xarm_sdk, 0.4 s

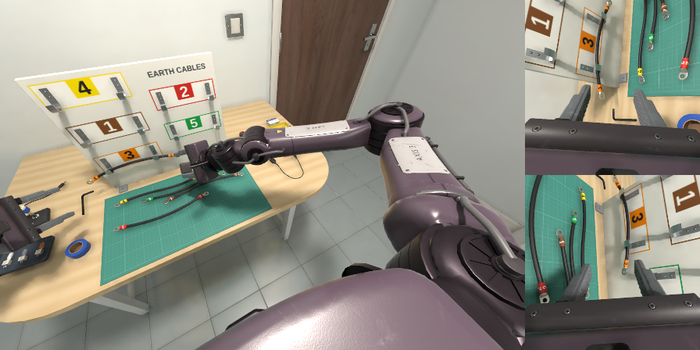R 614 -10 148, 68 56 -47, 57 0 82, 60. L 614 304 149, 68 -57 -47, -57 0 -82, 60. Base. Camera 125 -35 565, 59 -31 -74, -46 -89 0
right.set_servo_cartesian([613.6, -10.2, 147.9, 119.9, -19.0, 119.2])
right.set_gripper_position(461)
left.set_servo_cartesian([613.8, 304.4, 148.7, -119.7, -19.0, -119.3])
left.set_gripper_position(466)
base.move(0.0, 0.0, 0.0)

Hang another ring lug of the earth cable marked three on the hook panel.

finish()
